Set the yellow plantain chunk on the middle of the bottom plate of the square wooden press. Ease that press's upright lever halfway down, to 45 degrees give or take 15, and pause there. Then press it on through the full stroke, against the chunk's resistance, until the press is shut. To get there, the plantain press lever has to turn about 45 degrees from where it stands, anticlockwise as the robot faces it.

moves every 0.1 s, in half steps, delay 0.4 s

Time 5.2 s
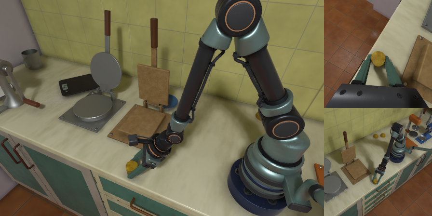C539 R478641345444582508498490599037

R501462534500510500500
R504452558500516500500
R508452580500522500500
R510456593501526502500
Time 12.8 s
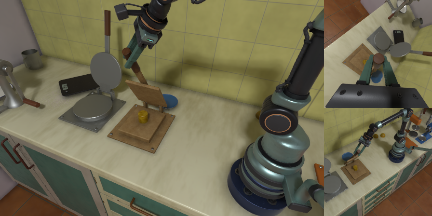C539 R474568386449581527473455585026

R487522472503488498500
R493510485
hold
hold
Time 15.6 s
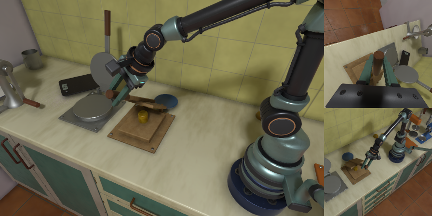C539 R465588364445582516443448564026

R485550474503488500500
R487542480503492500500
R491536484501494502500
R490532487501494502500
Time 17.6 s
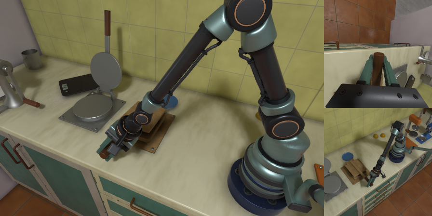C539 R457629349442581508426443537025

R506520498503496498500
R507518500
R507514500502496499500
R507510500
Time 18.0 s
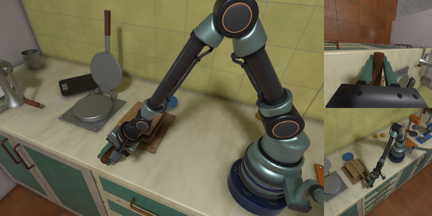C539 R457634348442581508425443534025

R507506500502498499500
hold
hold
R507510500
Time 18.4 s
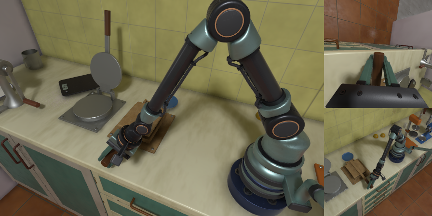C539 R456636348442581508424443532025

R507516500
R507518500
hold
hold
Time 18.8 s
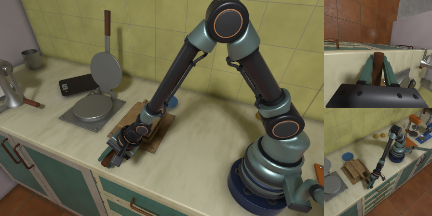C539 R456637348442581508424443532025

R500500500500500500500
hold
hold
hold
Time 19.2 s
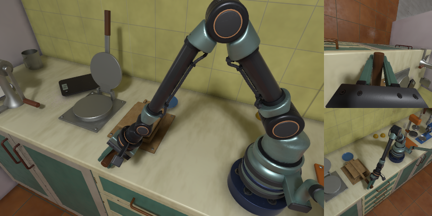C539 R456637348442581508425442532025

hold
hold
hold
hold
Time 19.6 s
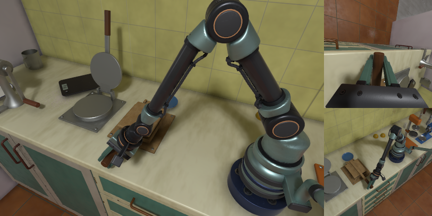C539 R456637348442581508425442532025

R500500500500500500537
hold
hold
hold
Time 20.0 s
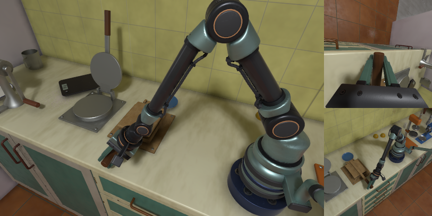C539 R456637348442581508425442532025

hold
hold
R506498501500500500506
R525482496500498497500
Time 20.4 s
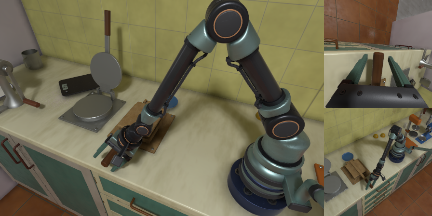C539 R456636348442581508425442532062

R542464493500498497507
R551446494
R551434494500500500505
R544442495
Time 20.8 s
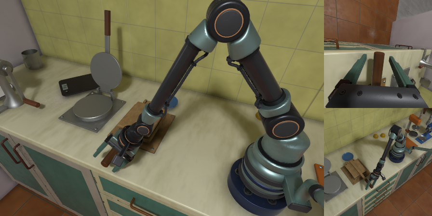C539 R459635348442581508424443532068

R532458496
R516480498
hold
hold
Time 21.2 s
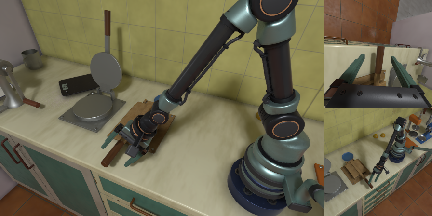C539 R469622346442581508424443531080

hold
hold
hold
hold
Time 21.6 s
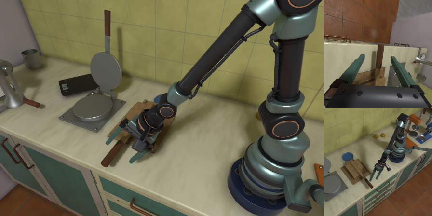C539 R471620346442581508424443531080

hold
hold
hold
hold
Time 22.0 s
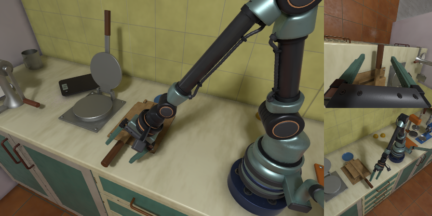C539 R471620346442581508424443531080

hold
hold
hold
hold
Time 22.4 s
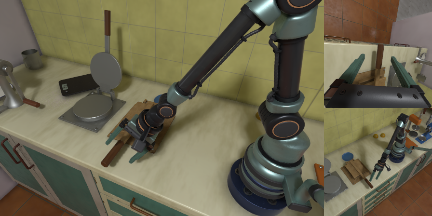C539 R471620346442581508424443531080

hold
hold
hold
hold
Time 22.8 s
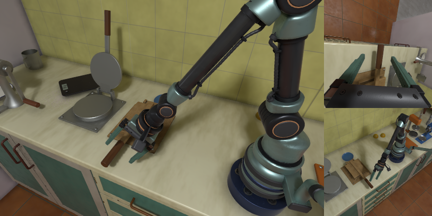C539 R471620346442581508424443531080

done
